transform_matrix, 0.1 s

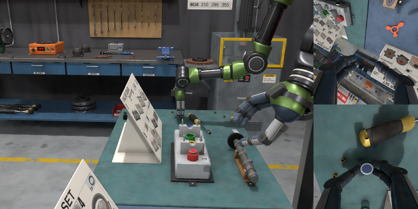R 516 -331 29, 0 0 -100, -13 99 0, 23, tips 0 -20 146, 12 21 147, -12 21 147. L 405 577 326, 61 -33 -72, -1 91 -42, 42, tips 0 30 145, 12 -29 147, -12 -29 147. Base. Camera 569 1191 585, 4 -95 -32, -100 -5 1
right matrix: -0.992 -0.127 0.000 0.516 -0.127 0.992 0.002 -0.331 -0.001 0.002 -1.000 0.029; gripper: 0.023; thumb: 0.000 -0.020 0.146; index: 0.012 0.021 0.147; middle: -0.012 0.021 0.147
left matrix: -0.789 -0.009 0.615 0.405 -0.268 0.905 -0.330 0.577 -0.554 -0.425 -0.716 0.326; gripper: 0.042; thumb: 0.000 0.030 0.145; index: 0.012 -0.029 0.147; middle: -0.012 -0.029 0.147
base: 0.000 0.000 0.000

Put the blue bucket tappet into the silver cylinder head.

right gripper: 0.006; thumb: 0.000 -0.003 0.139; index: 0.012 0.009 0.142; middle: -0.012 0.008 0.142
left matrix: -0.789 -0.009 0.615 0.406 -0.268 0.906 -0.329 0.577 -0.554 -0.424 -0.717 0.326; thumb: 0.000 0.031 0.145
